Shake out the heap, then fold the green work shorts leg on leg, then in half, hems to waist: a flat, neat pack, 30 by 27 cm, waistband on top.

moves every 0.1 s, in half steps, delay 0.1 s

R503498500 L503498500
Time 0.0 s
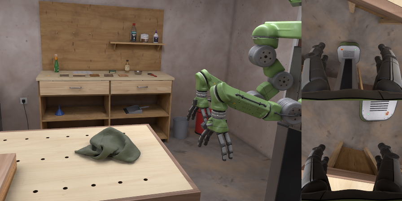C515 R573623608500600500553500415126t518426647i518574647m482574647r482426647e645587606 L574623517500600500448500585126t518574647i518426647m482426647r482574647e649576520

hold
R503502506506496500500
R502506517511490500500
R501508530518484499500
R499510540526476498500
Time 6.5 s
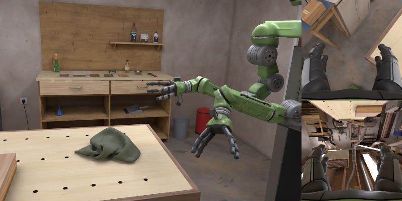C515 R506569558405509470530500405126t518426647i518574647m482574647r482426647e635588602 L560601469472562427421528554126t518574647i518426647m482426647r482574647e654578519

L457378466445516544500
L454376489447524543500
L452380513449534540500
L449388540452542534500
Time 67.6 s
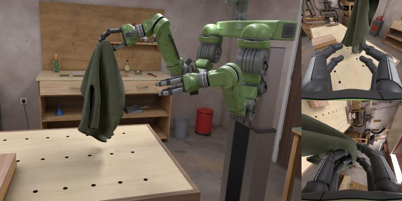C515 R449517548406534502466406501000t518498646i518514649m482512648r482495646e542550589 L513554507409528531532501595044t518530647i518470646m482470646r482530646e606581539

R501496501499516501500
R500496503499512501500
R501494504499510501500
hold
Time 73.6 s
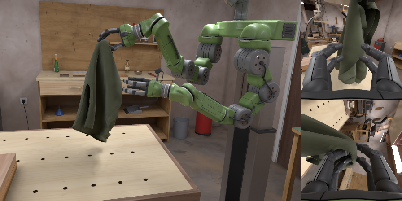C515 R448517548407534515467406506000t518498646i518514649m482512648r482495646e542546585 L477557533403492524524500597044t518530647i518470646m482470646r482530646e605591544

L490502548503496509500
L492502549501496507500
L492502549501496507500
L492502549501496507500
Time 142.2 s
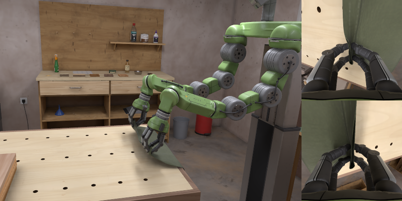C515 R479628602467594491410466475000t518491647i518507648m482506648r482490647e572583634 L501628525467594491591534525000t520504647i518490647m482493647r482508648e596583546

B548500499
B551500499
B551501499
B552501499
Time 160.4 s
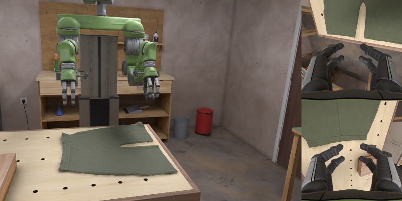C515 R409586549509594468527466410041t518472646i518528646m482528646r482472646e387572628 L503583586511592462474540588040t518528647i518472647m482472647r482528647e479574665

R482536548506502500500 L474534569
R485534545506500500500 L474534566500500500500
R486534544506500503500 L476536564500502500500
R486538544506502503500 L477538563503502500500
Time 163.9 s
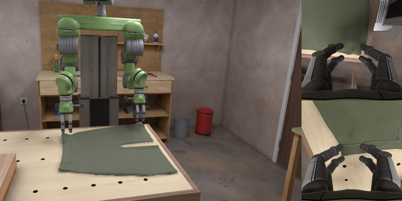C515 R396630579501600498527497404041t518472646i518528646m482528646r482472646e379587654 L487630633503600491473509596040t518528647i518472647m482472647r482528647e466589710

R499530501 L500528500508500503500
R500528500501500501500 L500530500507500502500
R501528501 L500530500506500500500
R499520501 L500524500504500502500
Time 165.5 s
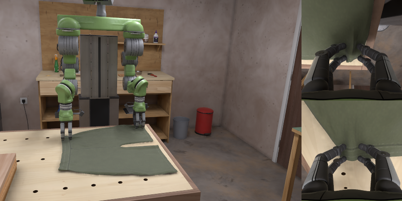C515 R395640579500600500527500404028t518480647i518524646m482523646r482478646e379591653 L487640633500600500473500596023t518519647i518479647m482480647r482524646e467591706

Rt500505500r500504500 Lt500495500i500505500m500505500r500496500
Rt500505500i500495500m500495500r500504500 Lt500495500i500505500m500505500r500496501
Rt500505500i500495500m500495500r500504501 Lt500495500i500505500m500505500
Rt500505500i500495500m500495500r500504501 Lt500495500i500505500m500505500r500496501
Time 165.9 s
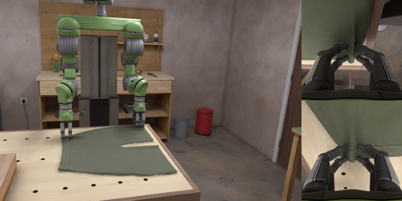C515 R395640579500600500527500404018t518486647i518520647m482518647r482482646e379591653 L487640633500600500473500596012t518512647i518485647m482486647r482520646e467591706

Rt500505500i500495500m500495500r500504500 Lt500495500i500505500m500505500r500496501
Rt500506500i500495500m500495500r500505500 Lt500495500i500506500m500505500r500496501
Rt500506500i500495500m500494500r500505500 Lt500494499i500507499m500505499r500495500
Rt500506500i500494500m500494500r500505500 Lt500499499i500502499m500506500r500495500
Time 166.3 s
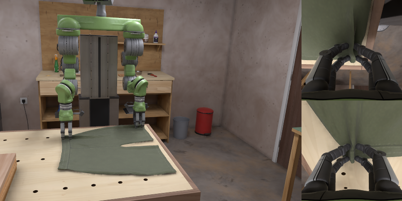C515 R395640579500600500527500404009t518491647i518517647m482515647r482487647e379591653 L487640633500600499473501596008t518509648i518485648m482490647r482517647e467591706

Rt500506500i500494500m500494500r500505500 Lt500499499m500506500r500494500
Rt500506499i500494499m500493499r500505500 Lm500506500r500499500
Rt500504499i500496499m500493499r500506500 Lt500498499i500504498m500504498r500498499
Rt500502499i500497499m500497499r500507500 Lt500485493i500523490m500522488r500479491
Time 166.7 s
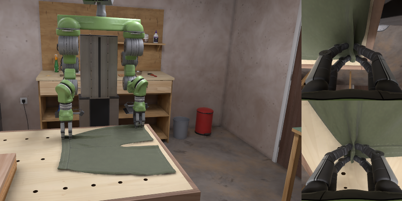C515 R395640579500600499527499404004t518495648i518515648m482512648r482490647e379591653 L487640633500600499473501596008t518510647i518485647m482492648r482516647e467591706

Rr500505499 Lt500473484i500539476m500537474r500463478
Rt500516492i500478490m500478489r500520489 Lt500467477i500546465m500544463r500455467
Rt500528482i500462477m500461475r500536475 Lm500543464r500458469
Rt500536473i500452463m500451461r500545462 Lt500470479i500545466
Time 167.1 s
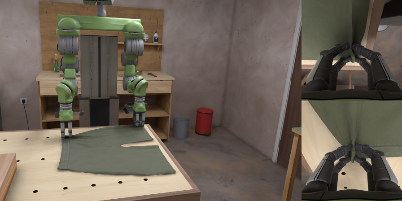C515 R395640579500600499527500404002t518496647i518514647m482512647r482493647e379591653 L487640633500600499473501596001t518505645i518488646m482495646r482511645e467592706

Rt500535474i500452464m500452462r500544463e500490503 L500504503e498488504
R501496501500500500500 L501492501499500499500e497488506
R501488501497500500500r500543464 L503478500496500498500e498496507
R500480500496500498500 L503464500492500497500e498502507
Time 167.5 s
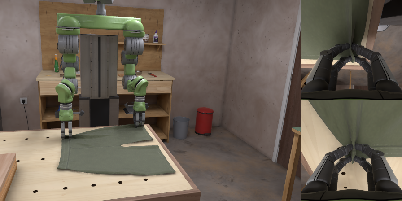C515 R396639579500600499527499404001t518497647i518514647m482511647r482494646e379589654 L487639633500600499473501596001t518505645i518488646m482495645r482511645e467590707

R500472497496500498500 L500452500489500497500e497498508
R500468497496500498500 L500446497487500495500e498496507
R500466497493500498500 L503442492486500497500e500498503
R500466494493500498500 L503440489483500497500e499500501
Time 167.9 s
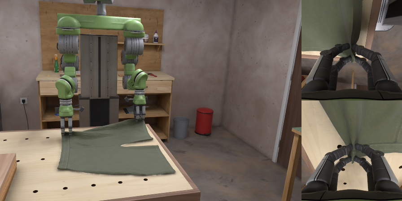C515 R396633578501600496528496404001t518497647i518514647m482511647r482494646e379588654 L488629632503599490473510596001t518505645i518488646m482495646r482511645e467590709

R503466492493500498500 L505440485482500495500e500498503
R503468489493500498500 L505444482480500494500
R505468487493500498500 L508444479480500494500
R503468486493500498500 L508446476480500494500
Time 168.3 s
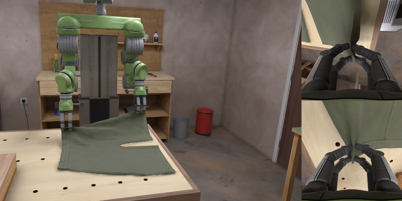C515 R397626576503599490527490404001t518497647i518514647m482511647r482494646e379586654 L489616628507597476474525593001t518505645i518488646m482495646r482511644e466589709

R505468485493500498500 L509446472480500494500
R505470482493500498500 L508448468479500495500e505508479
R505472482493500498500 L509450466479500495500e508510473
R505472479494500497500 L511452462485500495500e509504466
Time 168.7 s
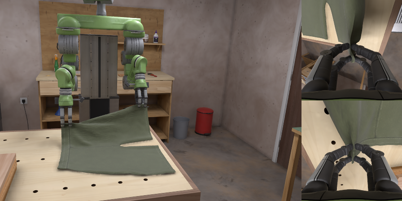C515 R398620572504599485527485405001t518497647i518514647m482511647r482494646e380585652 L491605621510592462475539589001t518505645i518488646m482495646r482511644e467590706

R506472478496500498500 L511454459489500497500e514498454
R506476475496500498500e503494489 L512458455493500498500r500459470e514490448
R508478473 L514460454496500498500
R506478472497500500500 L514460451
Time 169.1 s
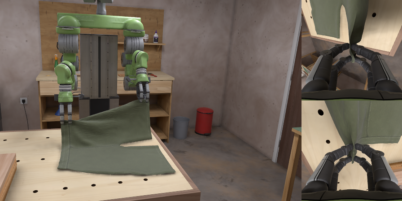C515 R399614567505598482527481406001t518497647i518514647m482511647r482494646e380583648 L494595611512589456476546586001t518505645i518488646m482495646r482511644e470590697

R506480475497500500500 L512466455497500500500
R505488485 L508478473
R502494496
hold
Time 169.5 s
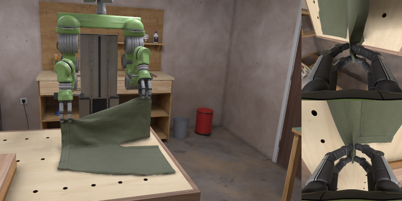C515 R401612562505598481527481406001t518497647i518514647m482511647r482494646e382581643 L496589603512588455476547585001t518505645i518488646m482495646r482511644e473585686

L498498504
hold
hold
hold
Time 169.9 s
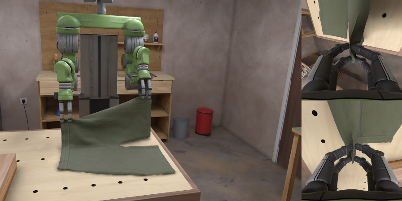C515 R401611562505598481527480406001t518497647i518514647m482511647r482494646e382581643 L496589603512588455476547585001t518505644i518488646m482495646r482511644e473586686

hold
hold
hold
hold
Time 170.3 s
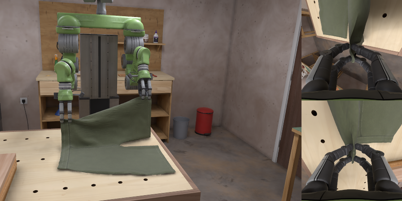C515 R401611562505598481527480406001t518497647i518514647m482511647r482494646e382581643 L496589603512588455476547585001t518505644i518488646m482495646r482511644e473586686

hold
hold
hold
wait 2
R502492490497500500500 L506486480499500499500
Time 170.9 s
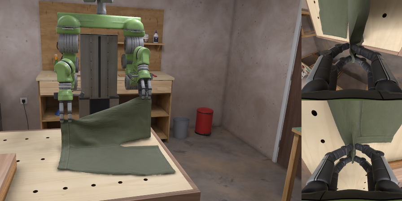C515 R401611562505598481527480406001t518497647i518514647m482511647r482494646e382581643 L496589603512588455476547585001t518505644i518488646m482495646r482511644e473586686

R506484478 L512476455
R508484468497500500500e509500466 L517472442497500500500
R509486466496500498500 L516476441
R509488466 L516480441496500498500
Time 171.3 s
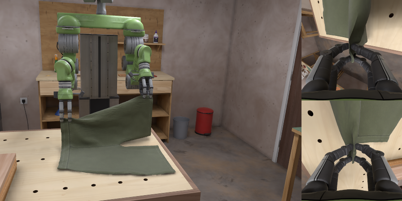C515 R402609558505598480527479406001t518497647i518514647m482511647r482494646e383580638 L498586595513588454476548585001t518505645i518488646m482495646r482511644e475583678

R509488469 L517482442
R508490470496500498500 L516484444496500498500
R506492469 L517486442
R508496468 L517492440
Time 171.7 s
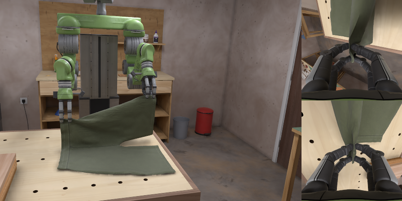C515 R404607550506597478526477406001t518497647i518514647m482511647r482494646e384579632 L502582581513587453476549584001t518505645i518488646m482495646r482511644e479580666

R509498466501500501500 L517498440
R509500466 L517502440
R509500466503500500500 L517504440500500500500
R508502468503500500500 L517506440
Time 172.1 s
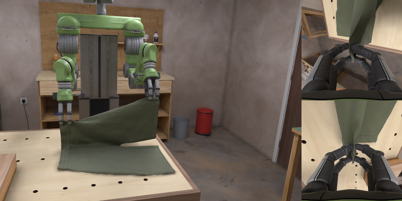C515 R406607542506597478526478406001t518497647i518514647m482511647r482494646e386577625 L506582568513587453476549584001t518505645i518488646m482495646r482511644e482577654

R508502468501500501500 L516508441500500500500
R509506469501500501500 L517514442
R508508470503500500500 L516518444
R508510470 L517522445500500500500
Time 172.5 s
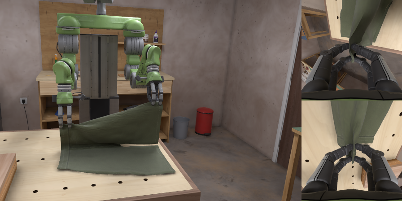C515 R408608535505598481526480406001t518497647i518514647m482511647r482494646e388574617 L510584554512588454476548585001t518505645i518488646m482495646r482511644e485574644

R508512470501500501500e505496482 L515524447e512498455
R508514473501500501500 L515526447
R508514473503498500500 L515530449500500500500
R506514472503500500500 L515532452
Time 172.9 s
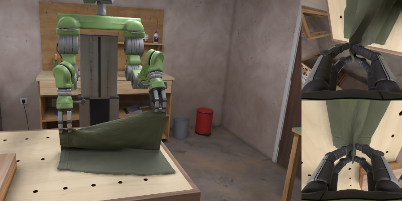C515 R410611528504599483526483405001t518497647i518514647m482511647r482494646e390572611 L513590542512588455476547585001t518505645i518488646m482495646r482511644e487573635

R505518476503500500500 L512536455
R506520478501500501500 L512540458501498499500
R505522479501500501500 L514542459
R505522479503500500500 L512544461
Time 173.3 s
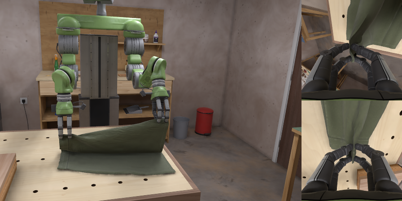C515 R412616522504599486527486405001t518497647i518514647m482511647r482494646e391571604 L516598531512589457476545586001t518505645i518488646m482495646r482511644e489570628

R505524482504500502500 L511546465
R503524483 L509548469
R505524485503500500500 L509550472
R502526487504500502500 L509552475
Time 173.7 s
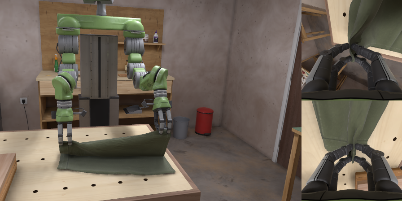C515 R413621517503599489527489404001t518497647i518514647m482511647r482494646e393569599 L518608523512590457475545586001t518505645i518488646m482495646r482511644e490569623

R503528489 L509554478500500500500
R502530490503500500500 L506556480
R502528493503500500500 L505556485
R500526494503500503500 L504552490
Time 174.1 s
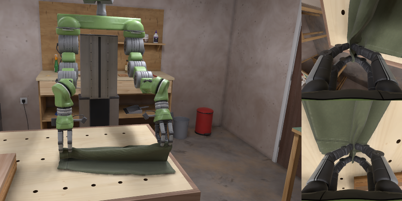C515 R414628514502600492527492404001t518497647i518514647m482511647r482494646e394568594 L520619517512590458475544586001t518505645i518488646m482495646r482511644e492567619

R500522497 L503544494
R500516500503500500500 L501534499
R500512503 L501524501500500500500
L500512503
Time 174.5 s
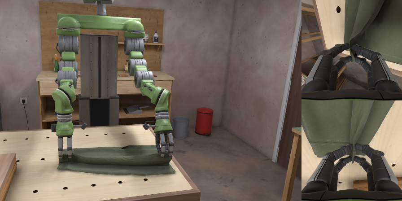C515 R414633512501600495527495404001t518497647i518514647m482511647r482494646e395567591 L521629515512590457475544586001t518505645i518488646m482495646r482511644e492567616

hold
hold
hold
hold
R498492504 L500486506
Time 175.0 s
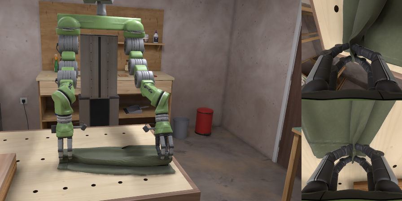C515 R415634512501600495527495404001t518497647i518514647m482511647r482494646e395567591 L521631514512590458475544586001t518505645i518488646m482495646r482511644e493566616

R498486507 L498476510
R497480508497498500500e498506507 L495464515
R495478513e498512507 L495458521
R495474515497500500500e497506508 L495454521499500499500e495512513
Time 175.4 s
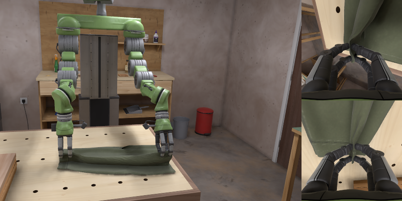C515 R414632513502600494527494404001t518497647i518514647m482511647r482494646e394568592 L520627516512590458475544586001t518505645i518488646m482495646r482511644e492568618

R495474515e500500503 L495454524e495512513
R497474514497500500500 L494454525
R497474514 L495454524
R494478517499500499500 L494458525
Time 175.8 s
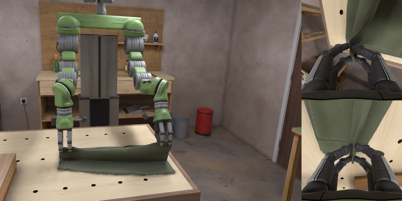C515 R414626515502600492527492404001t518497647i518514647m482511647r482494646e394570596 L519617520512589457476545586001t518505645i518488646m482495646r482511644e491570622

R495476515 L492456527
R495478518497500500500 L491458528499500499500
R495478518 L492458530497500500500
R495478518497500500500 L494460531
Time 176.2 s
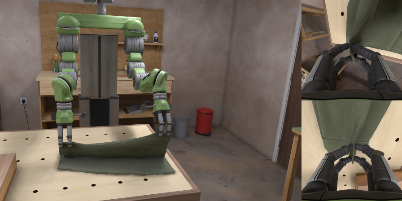C515 R413622518503599490527490404001t518497647i518514647m482511647r482494646e393571599 L518609525513589456476545586001t518505645i518488646m482495646r482511644e490572625

R495478518 L492460532
R495482521499500499500 L491462534500500500500
R494482522497500500500 L491462534
R492482521497500500500 L491460537499500499500
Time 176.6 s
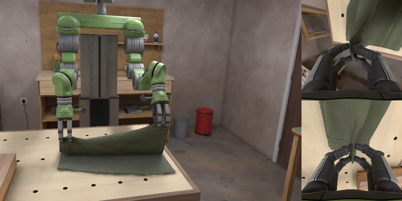C515 R412617522503599489527488404001t518497647i518514647m482511647r482494646e392571603 L516600532512589455476546585001t518505645i518488646m482495646r482511644e489573630

R494480522496500498500 L489460541
R494482525 L488464542499500501500
R492484527497500500500 L490468542499500501500
R494486525497500500500 L490472542
